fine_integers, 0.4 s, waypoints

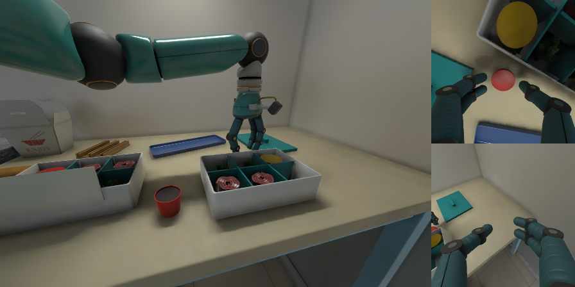R 532 -145 173, 81 16 -56, 19 -98 -1, 36, tips 0 -27 145, 12 26 147, -12 26 146. L 556 181 38, 1 0 -100, -95 30 -1, 54, tips 0 36 146, 12 -35 147, -12 -36 146. Base. Head 32 20. Camera 187 49 195, 80 49 -35, 53 -85 0
53180,-14482,17266,-26848,-2505,-14186,3570,0,-2680,14539,1152,2568,14653,-1152,2632,14625,55595,18112,3811,-18599,25259,-141,5442,0,3608,14567,1151,-3524,14661,-1152,-3562,14623,0,0,0,5544,3555

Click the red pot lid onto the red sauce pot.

53185,-14510,17274,-26847,-2502,-14190,3592,0,-2762,14555,1152,2560,14660,-1152,2642,14618,55538,18363,1684,-18606,25255,-140,5501,0,3560,14566,1152,-3559,14665,-1151,-3597,14627,-12,6,0,5538,3553
